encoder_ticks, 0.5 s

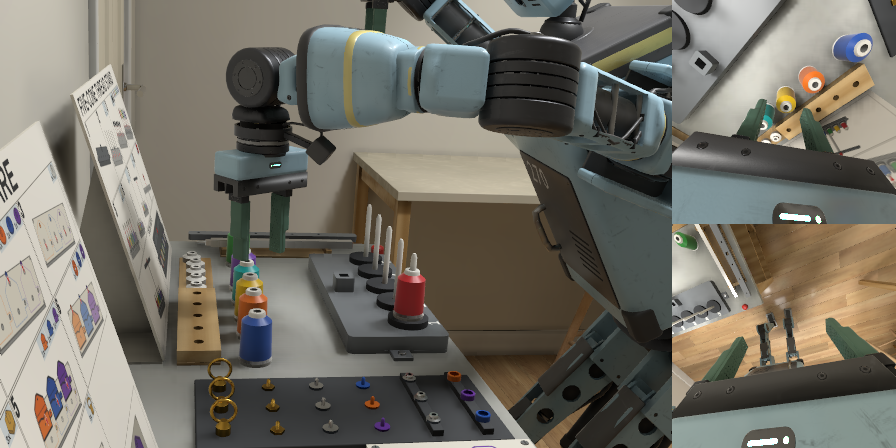R joints 160 34 -90 100 -52 105 -109, 407 -148 336, 0 0 -100, 0 -100 0, 110. L joints 137 45 -110 81 -76 86 -16, 584 326 99, -1 0 -100, 75 66 -1, 48. Torso joints 382. Base. Camera 573 1288 383, -8 -96 -25, -100 7 7
3867,2440,1021,3186,1460,3248,808,110,3611,2564,795,2970,1186,3027,1871,48,382,0,0,2048

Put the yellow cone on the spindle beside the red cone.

3867,2440,1021,3186,1460,3248,807,110,3599,2545,798,2939,1184,3021,1860,48,382,0,0,2048
